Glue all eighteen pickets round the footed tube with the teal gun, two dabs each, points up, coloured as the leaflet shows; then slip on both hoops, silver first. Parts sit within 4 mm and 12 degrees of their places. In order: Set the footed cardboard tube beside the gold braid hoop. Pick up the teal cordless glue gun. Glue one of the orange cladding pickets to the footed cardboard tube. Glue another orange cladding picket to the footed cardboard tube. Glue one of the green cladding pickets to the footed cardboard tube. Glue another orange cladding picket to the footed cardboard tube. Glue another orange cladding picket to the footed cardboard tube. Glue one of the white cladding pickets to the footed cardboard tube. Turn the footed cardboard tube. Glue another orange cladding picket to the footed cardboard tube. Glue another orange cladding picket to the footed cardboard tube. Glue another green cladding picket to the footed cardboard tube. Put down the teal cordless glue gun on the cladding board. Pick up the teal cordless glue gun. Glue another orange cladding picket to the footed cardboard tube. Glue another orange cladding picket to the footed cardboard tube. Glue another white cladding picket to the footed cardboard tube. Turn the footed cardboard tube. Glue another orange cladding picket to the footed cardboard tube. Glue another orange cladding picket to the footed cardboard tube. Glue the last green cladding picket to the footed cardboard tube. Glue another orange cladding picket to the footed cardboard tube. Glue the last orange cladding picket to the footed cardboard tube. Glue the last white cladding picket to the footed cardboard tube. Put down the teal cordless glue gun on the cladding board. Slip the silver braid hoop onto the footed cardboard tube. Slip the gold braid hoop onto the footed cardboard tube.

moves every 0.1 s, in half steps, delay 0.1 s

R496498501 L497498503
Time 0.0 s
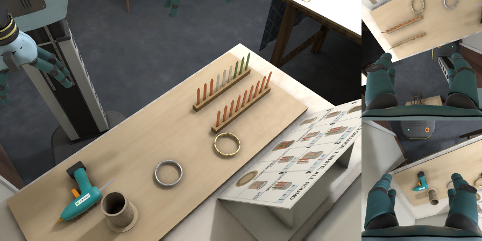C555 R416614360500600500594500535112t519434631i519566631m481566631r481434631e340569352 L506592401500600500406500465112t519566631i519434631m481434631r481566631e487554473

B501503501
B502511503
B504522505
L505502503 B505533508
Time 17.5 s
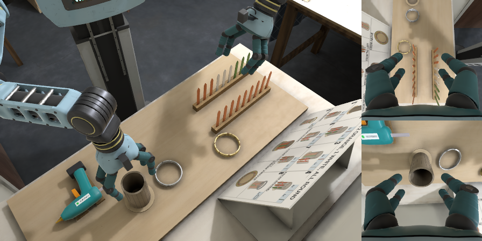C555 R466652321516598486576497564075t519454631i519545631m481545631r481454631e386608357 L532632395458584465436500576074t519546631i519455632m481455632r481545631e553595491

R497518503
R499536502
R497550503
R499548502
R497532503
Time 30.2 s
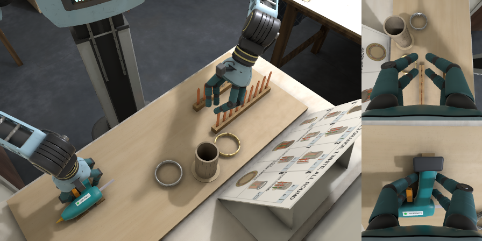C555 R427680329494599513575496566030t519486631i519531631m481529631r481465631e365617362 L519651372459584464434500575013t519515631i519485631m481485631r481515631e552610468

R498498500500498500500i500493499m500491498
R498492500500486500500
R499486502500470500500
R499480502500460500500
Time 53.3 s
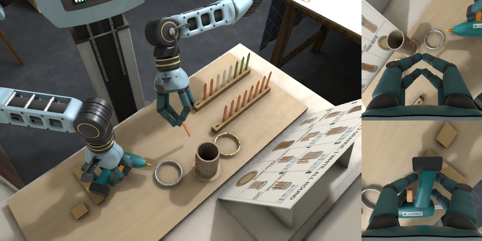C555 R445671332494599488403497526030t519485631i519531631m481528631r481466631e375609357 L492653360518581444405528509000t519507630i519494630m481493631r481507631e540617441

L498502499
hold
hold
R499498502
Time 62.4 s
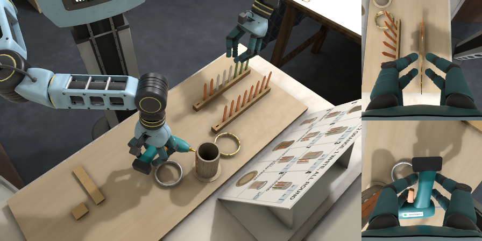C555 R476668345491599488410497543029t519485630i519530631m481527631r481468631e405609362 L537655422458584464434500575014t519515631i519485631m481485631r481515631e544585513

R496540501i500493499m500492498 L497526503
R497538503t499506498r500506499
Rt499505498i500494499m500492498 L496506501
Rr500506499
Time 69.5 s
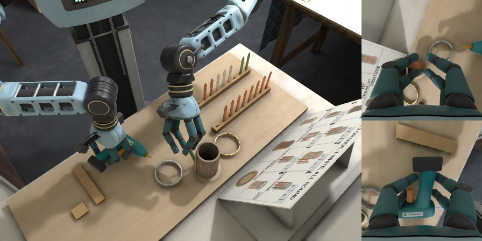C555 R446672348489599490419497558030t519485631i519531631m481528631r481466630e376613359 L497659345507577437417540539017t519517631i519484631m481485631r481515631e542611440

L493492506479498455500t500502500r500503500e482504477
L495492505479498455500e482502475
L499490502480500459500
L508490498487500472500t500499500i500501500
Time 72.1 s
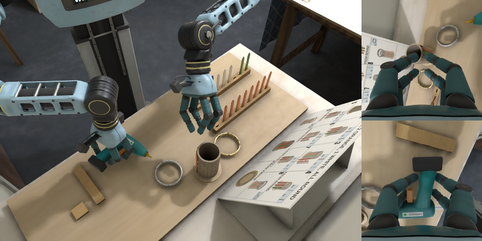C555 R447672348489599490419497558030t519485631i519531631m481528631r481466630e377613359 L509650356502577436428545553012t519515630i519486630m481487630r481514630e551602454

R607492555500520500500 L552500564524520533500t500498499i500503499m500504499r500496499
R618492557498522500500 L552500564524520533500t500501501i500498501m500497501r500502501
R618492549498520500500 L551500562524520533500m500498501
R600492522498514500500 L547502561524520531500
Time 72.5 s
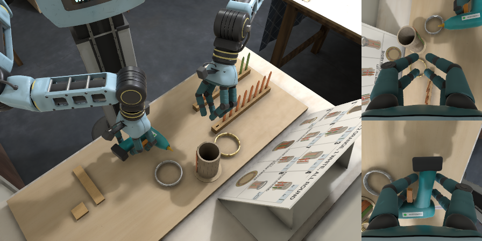C555 R467671357486599492427496568030t519485631i519531631m481528631r481466630e400615362 L518651369477584451429520567012t519515631i519486630m481487630r481513630e555599470

R572494493 L541500554521518528500
R539496483 L527500537515512519500m500499500
L510498518509506510500
hold
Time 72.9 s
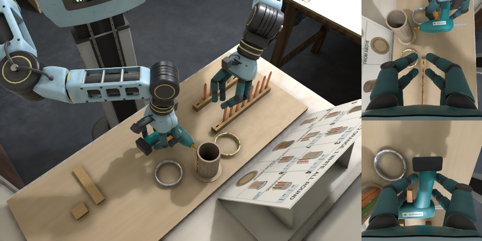C555 R479670357485599492430495571030t519485631i519531631m481528631r481466630e411613366 L525651377460584463434501575014t519516631i519485631m481485631r481515631e555598473

hold
R498498500500500498500
hold
hold
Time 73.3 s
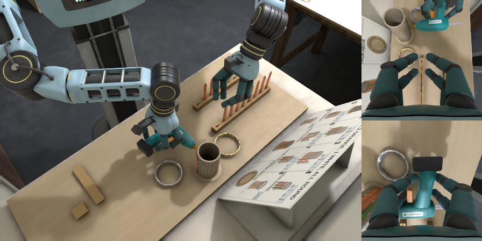C555 R479670357486599492430496571030t519485631i519531631m481528631r481466630e411613366 L524651377459584464434500575014t519516631i519485631m481485631r481515631e555598473

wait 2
L496498501
R496496501 L494498501
hold
L496498501
R496498501
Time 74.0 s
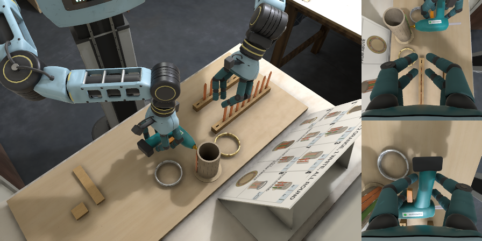C555 R480670357486599492430496571030t519485631i519531631m481528631r481466630e410613366 L524651377459584464434500575014t519516631i519485631m481485631r481515631e555598473

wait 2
Rt500508497i499488498m500488498r499510499
Rt500511495i499482496m500483496r499516497
Rt500512495m500482495
hold
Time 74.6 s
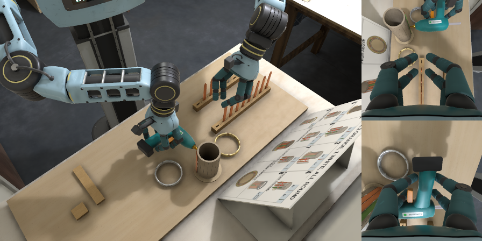C555 R479670357486599492430496571028t519486630i519530631m481527631r481468630e410613366 L524651377459584464434500575014t519516631i519485631m481485631r481515631e555598473

Rr499512498
hold
hold
L496508501
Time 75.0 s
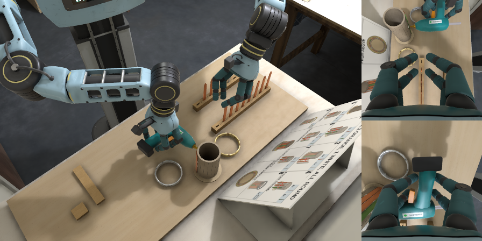C555 R479670357486599492430496571028t519486630i519530631m481527631r481470630e410613366 L524651377459584464434500575014t519516631i519485631m481485631r481515631e555598473

Rt500509497i499486497m500486497r499508499 L496518501
Rt500508497i499488497m500488497r499506499 L499530502
R496502501t500507498i499489498m500489498r499504500 L499534502
R496520501t500506498i499491498m500490498 L499534502
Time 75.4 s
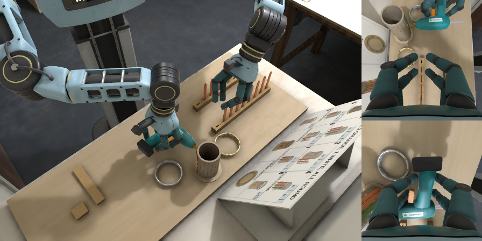C555 R479670357486599492430496571028t519486630i519530631m481527631r481469631e410613366 L524654377459584464434500575014t519516631i519485631m481485631r481515631e555599473

R496540501i499492498m500491498r499505499 L497528503
R498536500t500506498m500492498r499505499
R496520501t500505498i499493499 L496506501
Rm500493498
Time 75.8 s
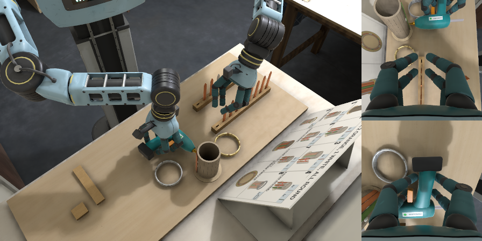C555 R479676357486599492430496571029t519485631i519531631m481527631r481467631e411615367 L524659377459584464434500575014t519516631i519485631m481485631r481515631e555601473

R497498503
hold
Rm500493499r500505499
hold
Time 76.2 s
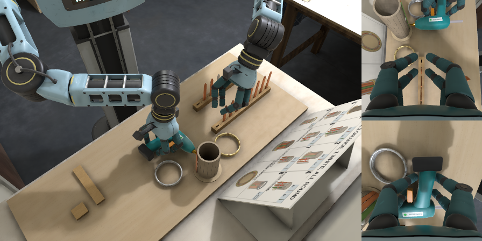C555 R479676357486599492430496571029t519486630i519531631m481528631r481467631e410615367 L524659377459584464434500575014t519516631i519485631m481485631r481515631e555601473

Rt499508497i500488498m500488497r500510498 Lt500495500i500505500m500505500r500495500
Rt499511496i500482496m500482495r500516497
Lt500495500i500505500m500505500r500495500
Lt500495500i500505500m500505500r500495500
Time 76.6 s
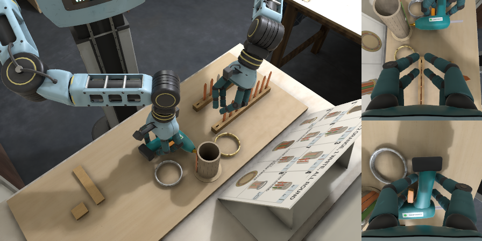C555 R479676357486599492430496571028t519486630i519530631m481527631r481470630e410615367 L524659377459584464434500575005t519511631i519489631m481489631r481511631e555601473

Rr500511498 Lt500495500i500505500m500505500r500495500
Lt500495500i500505500m500505500r500495500
Lt500498499i500502499m500502499r500498499
Lt500496497i500507496m500508496r500492496
Lt500498498i500504497m500505497r500496497
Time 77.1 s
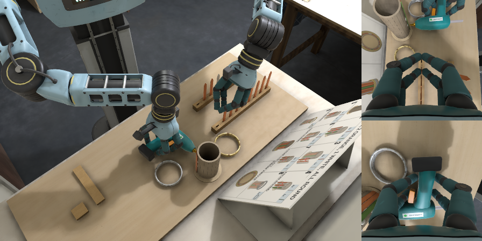C555 R479676357486599492430496571028t518486630i519530631m481527631r481470630e410615367 L524659377459584464434500575000t519506631i519493631m481492632r481508631e555601473

Li500503498r500496498
Lm500504498
Li500503499
Rt500509497i499486497m500486497r499508499 L498486500
Rt500508497i499488497m499488497r499505499 L498464500
Rt500507497i499490498m499489497r499504499 L487444499495500495500e503480503
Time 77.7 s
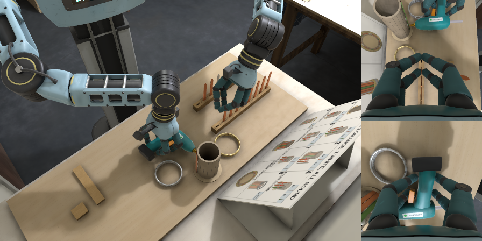C555 R479676357486599492430496571028t519485631i519530631m481527631r481469631e410615367 L525657377459584464434500575000t519506630i519493630m481493631r481508631e555600473

Rt500506498i499491498m499491498r499504499 L470436493487496489500e504474507
Ri499492498m499492498r499505499 L451454483479494480500
Ri499493499r499505500 L435488468474490475500
R488498511500502500500t500505499i499493499m499493499r499505500 L429516461474492475500
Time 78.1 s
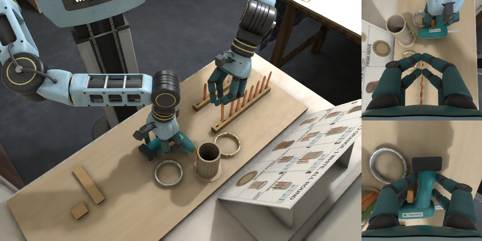C555 R479676357486599492430496571029t519485630i519530631m481527631r481467631e410615367 L518649374469584455432514572000t519506630i519493630m481493631r481508631e555597473

R473498527500506500500i499493499m499493499r499505500 L433526460477492479500
R450494534500510500500i499493499m499493499r499506499 L450520471482496486500
R425488532500514498500i499494499m499493499r499506499
R406484520502516500500i499494499m499493499r499506499 L487504497
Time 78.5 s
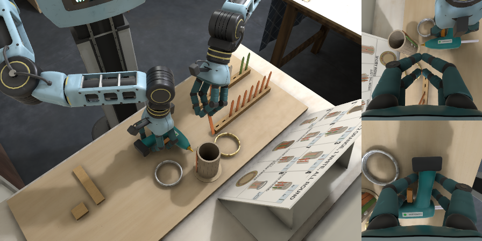C555 R475676361486599492433496574029t519485631i519531631m481527631r481466631e407616365 L510653369478581445432528568000t519506630i519493630m481493631r481508631e555600468

R399482507502518500500t500505498i499494499m499493498r499505499
R407482499502518501500i499493499m499493498r499505499
R421484496500516502500i499493499m499493498r499505499
R444488497
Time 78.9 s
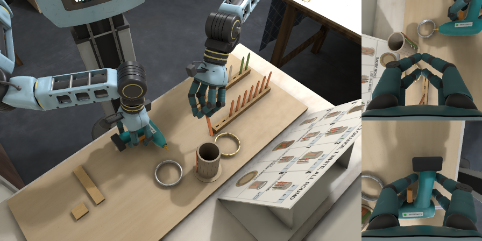C555 R459673362486599493440497580029t519485631i519531631m481528631r481466631e391617361 L509653368479580444432529568000t519506630i519493630m481493631r481508631e554600468

R467492497500506502500
hold
hold
hold
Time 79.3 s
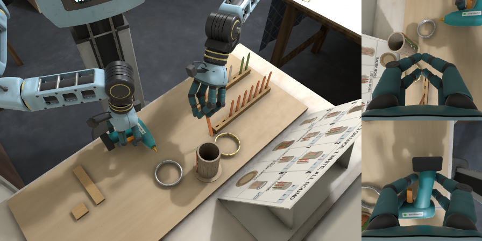C555 R453672362485599494443496582029t519485631i519531631m481528631r481466631e385617360 L509653368479580444432529568000t519506630i519493630m481493631r481508631e554600468

hold
R499498502 L487504480
L476510458
L463514439
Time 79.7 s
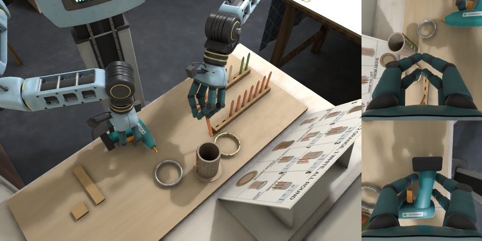C555 R453672362485599494443496582029t519485631i519531631m481528631r481466631e385617360 L509654367479580444432529568000t519506630i519493630m481493631r481508631e554600467

L458516432
R498498500 L459514438
L465514448
L475510465
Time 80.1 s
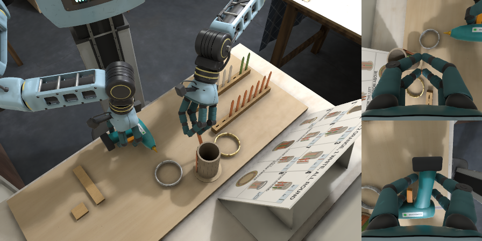C555 R453672361485599494443496582029t519485631i519531631m481528631r481466631e385617360 L502657355479581445432528568000t519506630i519493630m481493631r481508631e551604454

L484508475
L492506485
L496506491
hold
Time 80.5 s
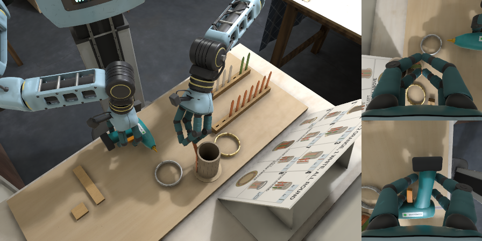C555 R453672362485599494443496582029t519485631i519531631m481528631r481466631e385617360 L500659350479580445432529568000t519506630i519493630m481493631r481508631e548606448

L498504500498500499500
L497500503494500493500t500502500i500499500m500500499r500500499
L493498506487500489500t500509501i500492501m500493500r500507500
L494496508479500478500t500513501i500488501m500488501r500512501e501502506
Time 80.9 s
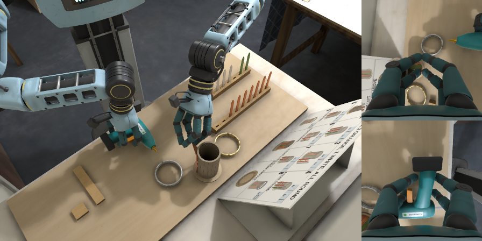C555 R453672362485599494443496582029t519485631i519531631m481528631r481466631e385617360 L500659350480580443433531567000t519508630i519492630m481492631r481508631e548606448

L492496508473500471500i500489501m500489501r500511501e502506510
L494494508468500466500t500506500i500493500r500507500
L494494508466500467500
L495492505465500465500
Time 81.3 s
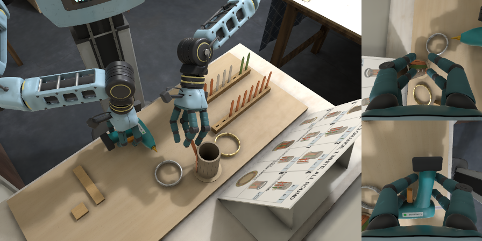C555 R453672362485599494443496582029t519485631i519531631m481528631r481466631e385617360 L499658351494570429441555559023t519520631i519481631m481481632r481519631e548608450

L497490503468500468500i500499500
L504488493476500477500
L513490487
L520492481
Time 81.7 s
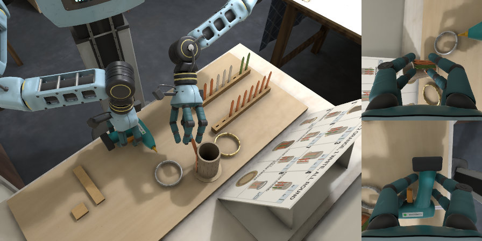C555 R453672362485599494443496582029t519485631i519531631m481528631r481466631e385617360 L500656350504559419451572550024t519520631i519480631m481480632r481520631e548612451

L520494481
L515496486
L508498492
L505498497
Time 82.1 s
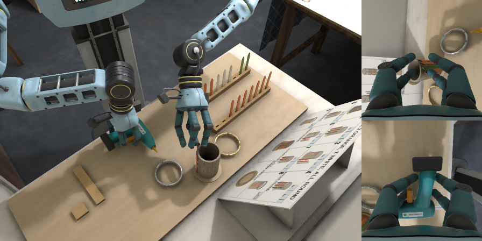C555 R453672362485599494443496582029t519485631i519531631m481528631r481466631e385617360 L503656347504558419451572549024t519520631i519480631m481480632r481520631e548611451

L503498497
L503498497
L501500498
hold
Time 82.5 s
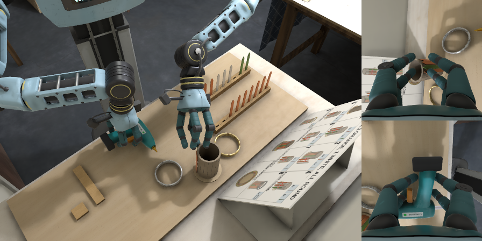C555 R453672362485599494443496582029t519485631i519531631m481528631r481466631e385617360 L504656346504558419451572549024t519520631i519480631m481480632r481520631e548611451

hold
L498498500
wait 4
L500498502
hold
hold
L495480513506500507500t500495500i500505500m500505500r500495500e508476500
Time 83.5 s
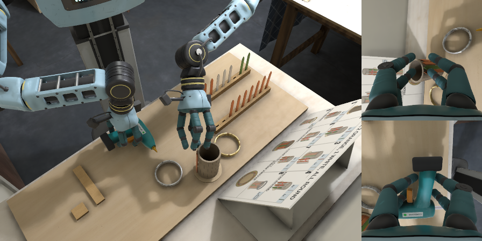C555 R453672362485599494443496582029t519485631i519531631m481528631r481466631e385617360 L504656346504558419451572549024t519520631i519480631m481480632r481520631e548611451

L490464527513502513500e514464507
L492458555521502520500t500499500i500502500m500503499r500499500
L499468576526504525500t500495498i500507498m500508497r500494498
L508482595531504528500t500499500i500501500m500501500r500499500
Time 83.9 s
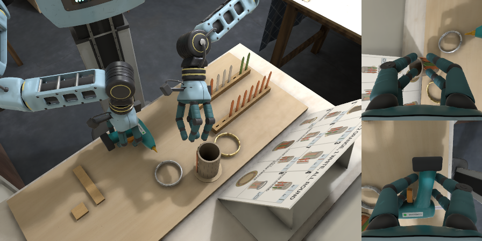C555 R453672361485599494443496582029t519485631i519531631m481528631r481466631e385617360 L503651351499565424446564555016t519517631i519484631m481484631r481517631e550606452

R503496503 L513492600532504530500
R527494512500504500500 L516498603533504529500
R557490524500510500500 L517500601532504530500
R591486537500516498500 L517500601533504529500
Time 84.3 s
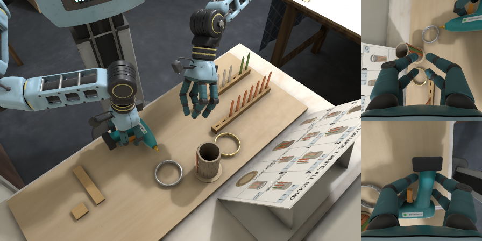C555 R457671363484599495445496584029t519485631i519531631m481528631r481466631e389617361 L506650371484577439437540567014t519515631i519485631m481485631r481515631e555599470

R613484544498520499500e616484524 L519502600532504530500
R623482545498522499500e627474534 L518502603532504530500
R622482538498522499500 L517502601532504530500
R596486508 L513502591529504528500
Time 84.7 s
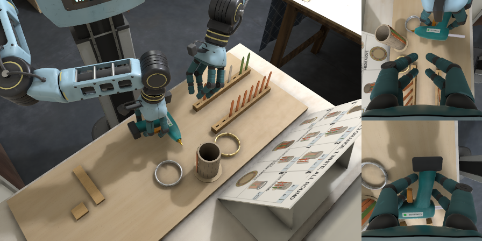C555 R477669370483598496456496590029t519485631i519531631m481528631r481466631e410614366 L509651388469583453434516573014t519515631i519485631m481485631r481515631e555595484

R565490481500508498500 L509500576526504523500
R533494472 L503500547518504514500
L499500523
L497500507
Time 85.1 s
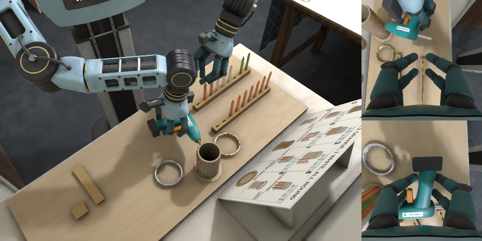C555 R486668367483598497459496591029t519485631i519531631m481528631r481466631e419611370 L511651398459584464434501575014t519515631i519485631m481485631r481515631e553593491

hold
hold
hold
hold
